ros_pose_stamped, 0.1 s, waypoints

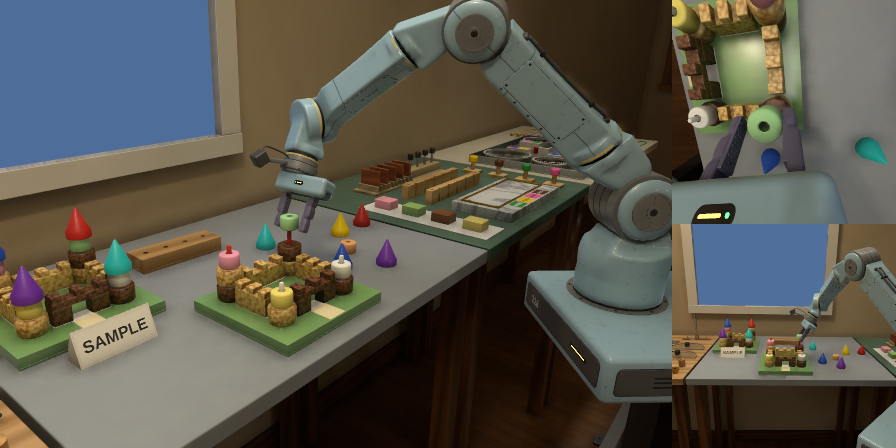R 664 -61 116, 29 41 -86, 82 -58 0, 43. Camera 609 892 439, -4 -94 -33, -100 4 1
pose: {position: {x: 0.6644, y: -0.0606, z: 0.1164}, orientation: {x: -0.858, y: -0.443, z: -0.232, w: 0.118}}
gripper: {position: 0.0429}

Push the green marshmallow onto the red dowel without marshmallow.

pose: {position: {x: 0.6650, y: -0.0609, z: 0.1170}, orientation: {x: -0.856, y: -0.447, z: -0.232, w: 0.118}}
gripper: {position: 0.0440}
